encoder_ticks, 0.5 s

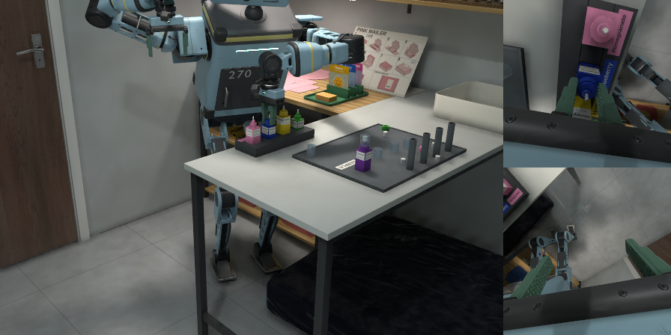R joints 52 113 18 131 134 -103 45, 268 -360 338, 0 0 -100, 0 -100 0, 110. L joints 124 9 -95 104 -88 85 27, 406 -37 100, 0 -1 -100, -93 -36 0, 29. Torso joints 365. Base. Camera 2190 -705 736, -87 29 -40, 32 95 0
2640,3336,2252,3537,3576,875,2565,110,3454,2146,969,3236,1048,3011,2352,29,365,0,0,2048

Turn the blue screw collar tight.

2639,3335,2251,3538,3575,876,2565,110,3443,2146,975,3235,1040,3019,1601,24,366,0,0,2048
